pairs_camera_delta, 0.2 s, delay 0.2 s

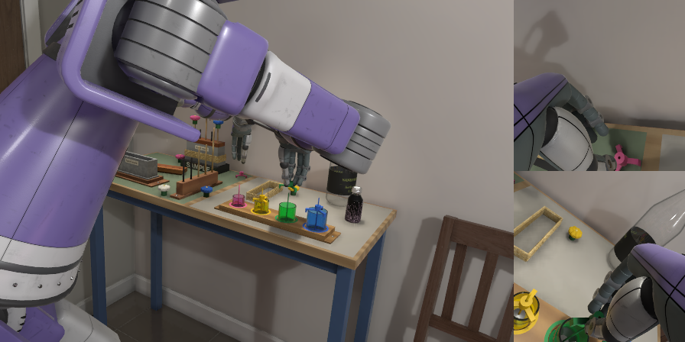R 82 23 1023, -7 96 28, 51 -21 83, 7, tips 15 36 124, 21 57 125, 4 58 125, -13 51 122. L -49 -45 1412, -7 96 27, 14 28 -95, 23, tips 15 -28 124, 21 -66 126, 4 -66 125, -13 -67 122. Base. Camera 418, 7 -96 -27

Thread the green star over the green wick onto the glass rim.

R: position x=-2 y=+15 z=+3 rotation rx=-0.1 ry=+1.4 rz=+0.4 grip=-7 thumb thumb_x=+0 thumb_y=+6 thumb_z=-2 index index_x=+0 index_y=-3 index_z=-1 middle middle_x=+0 middle_y=-3 middle_z=-1 ring ring_x=+0 ring_y=+0 ring_z=+0 | L: position x=+0 y=+20 z=+7 rotation rx=-0.1 ry=+2.6 rz=+0.8 grip=+1 thumb thumb_x=+0 thumb_y=+0 thumb_z=+1 index index_x=+0 index_y=+0 index_z=+0 middle middle_x=+0 middle_y=-1 middle_z=+0 ring ring_x=+0 ring_y=+0 ring_z=+0
